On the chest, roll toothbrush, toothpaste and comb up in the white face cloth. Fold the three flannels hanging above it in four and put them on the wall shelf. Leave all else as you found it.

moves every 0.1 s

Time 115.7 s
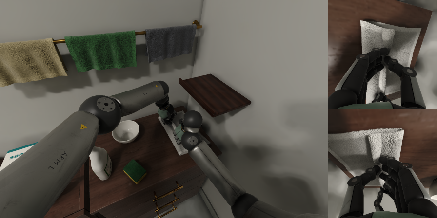C542 R527651359492595531408505460002t500486645i523501645m500505648r477498646e572634275 L513651393523595523588469537002t500513645i523503645m500493648r477498645e464559311 E492542

R505504501 L504504500501500498500
R505505501499500500500 L504504501
R505506501499501500500 L504505501501500499500
R504506500498501501500 L504505500501500498500
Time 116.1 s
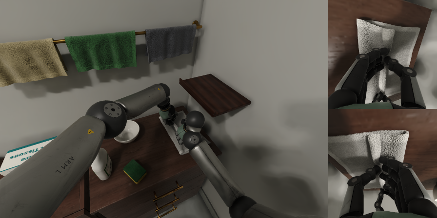C542 R529654360491595529408503461002t500486645i523501645m500505648r477498646e570635273 L516654394525594523587467537002t500513645i523503645m500493648r477498645e467562310 E492542

R503506500498500501500 L502505500
R503506500499500501500 L501506499501499499500
R503504500499500501500 L501504499
R501503500499500501500 L501503499
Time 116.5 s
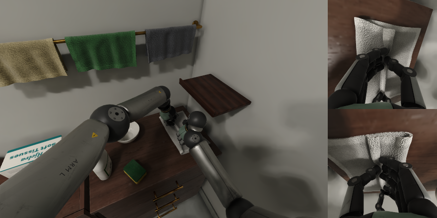C542 R531656361489596527408500461002t500486645i523501645m500505648r477498646e567636272 L517656395526593524586466537002t500513645i523503645m500494648r477499645e469565309 E492542

hold
hold
hold
R501499499r500499499 L499499498501500499500
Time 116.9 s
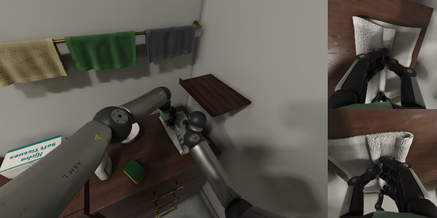C542 R531656361488596527408500461002t500486645i523501645m500505648r477498646e566636272 L517657395526593524586466537002t500513645i523503645m500494648r477499645e470566308 E492542

R502499499t500503498i500505501m500498498r500505500 L500499499t500497498i500494501m500501498r500494501
R502500500t500496499i500514502m500509499r500516501 L501499499t500505499i500483502m500491499r500485502
R502500500t500490500i500518501m500517498r500517500 L502499499500500499500t500511500i500476502m500485499r500482502
R502499500t500489500i500518501m500517499r500520501 L502500499t500512501i500481501m500485500r500480502
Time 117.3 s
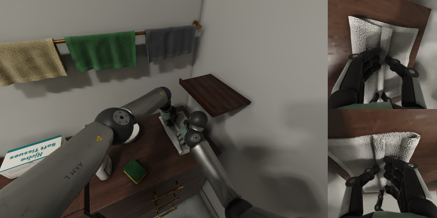C542 R532657361488596527408500461012t500482644i523512646m500512647r477509646e566636272 L518656396527593525586465537012t500516644i523490647m500487647r477491645e471567308 E492542

R502499500t500492500i500516500m500515499r500518500 L501500498i500487500m500490500r500482502
Rt500497500i500512500m500511499r500515500 L500500498501500499500t500504500r500483501
Ri500508500r500511500 Lr500485501
Ri500505501m500501501 Li500499500r500487502
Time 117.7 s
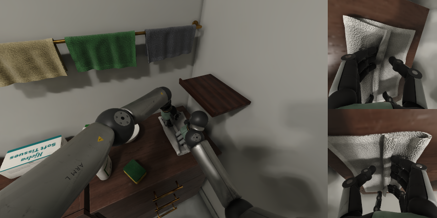C542 R533657361488596527408500461035t500475645i523528646m500528646r477527646e566636272 L519656396528593525586464537030t500524645i523477647m500477647r477478645e472567308 E492542

Ri500502501m500497501r500504501 Lr500489502
Ri500500501m500495501r500502501 Lr500490502
Ri500498501r500500501 Lr500490503
Ri500498501r500499501
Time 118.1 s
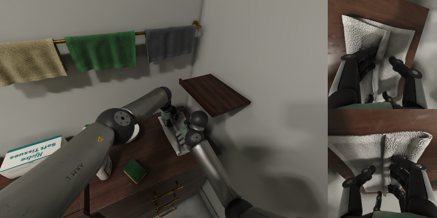C542 R533656361488596527408500461030t500475645i523528647m500524647r477527646e566636272 L519656396528593525586464537030t500524645i523477647m500477647r477476646e472567308 E492542

Ri500497500r500499501
Ri500496500r500498501
R499498499502500500500i500496500 L498499497r500491503
R499495499504500499500i500496500r500498500 L498495496
R499491499506500498500 L497490495r500493502
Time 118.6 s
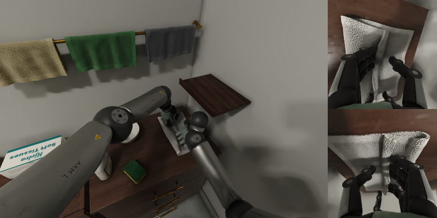C542 R532656361489595529408501461030t500475645i523524647m500523647r477525647e567636271 L519655396528593525586464537030t500524645i523477647m500477647r477473648e470565308 E492542

R498488499507500497500i500497499r500498499 L496486494
R496486498506500496500i500499499 L495482492r500498500
R494484498505499495500 L494482490500501501500r500504499
R491484499504499495500i500501500 L491483489r500507498
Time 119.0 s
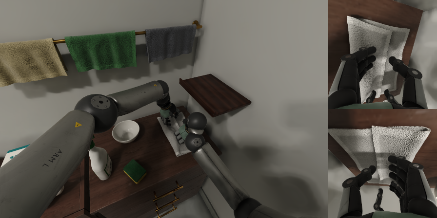C542 R531650361494592538409510461030t500475645i523522646m500523647r477523646e575634273 L517648393528593525586465536030t500524645i523477647m500477647r477470648e461558311 E492542

R490487500503500495500 L491485488499500501500
R489489500502500495500e512487522 L489487488499500502500r500504499
R490490500502500496500e507489519 L490490488499500502500
R492492500502500497500 L491493490499500502500
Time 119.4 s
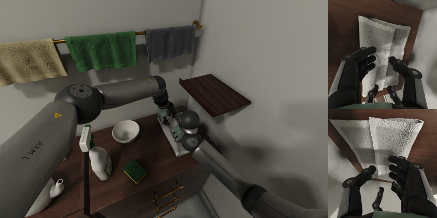C542 R528646361501591541410518461030t500475645i523522646m500523647r477523646e581629281 L513643389526594524587467536030t500524645i523477647m500477647r477476647e452551312 E492542

R494495499501500498500 L494495492499500502500r500501500
R497497499 L497497495
hold
L499499499
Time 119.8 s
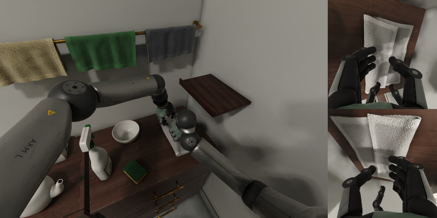C542 R526644362503591542410521462030t500475645i523522646m500523647r477523646e581628283 L511642387524594524588469537030t500524645i523477647m500477647r477477647e450549313 E492542

L499499499
L498498498
L495493496500499499500
L490486494501499498500
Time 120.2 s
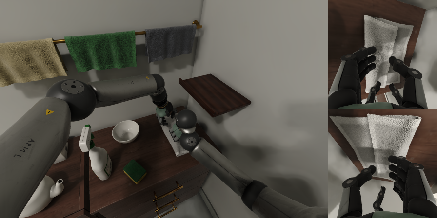C542 R526644362503591542410521462030t500475645i523522646m500523647r477523646e581628283 L511641387524594524587469537030t500524645i523477647m500477647r477477647e449549313 E492542

L483479492502499498500e468490499
L479473491502498497500
L477470490502498496500
L476470489502498496500
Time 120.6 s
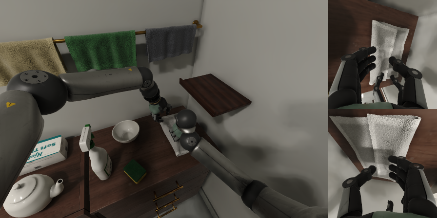C542 R526644362503591542410521462030t500475645i523522646m500523647r477523646e582628283 L503629383527592528585463538030t500524645i523477647m500477647r477477647e433542311 E492542

L477471489502498496500
L477469490502498496500
L477470490501498495500
L477470490501498494500
